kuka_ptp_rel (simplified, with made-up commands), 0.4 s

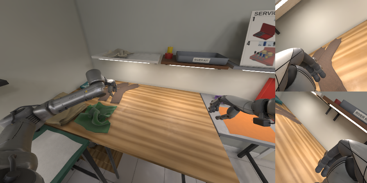R joints 95 99 -104 143 40 -33 69, 544 -263 162, 23 12 -97, 87 42 26, 20, tips 16 32 134, 25 68 135, 6 69 136, -11 70 131. L joints 38 67 -29 123 42 -80 61, 652 347 111, 16 -2 -99, -98 -12 -16, 39, tips 14 -23 134, 25 -78 136, 7 -78 135, -11 -79 131. Torso joints 560. Base. Head 15 33. Camera 140 23 499, 81 22 -55, 26 -97 0

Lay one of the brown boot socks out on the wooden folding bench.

R: PTP_REL {A1 -0.11, A2 -0.02, A3 -0.01, A4 -0.02, A5 -0.19, A6 0.04, A7 0.11}
R: GRIP(20.0)
L: PTP_REL {A1 0.50, A2 -0.23, A3 -0.19, A4 0.18, A5 2.02, A6 -2.75, A7 -1.14}
L: GRIP(39.1)
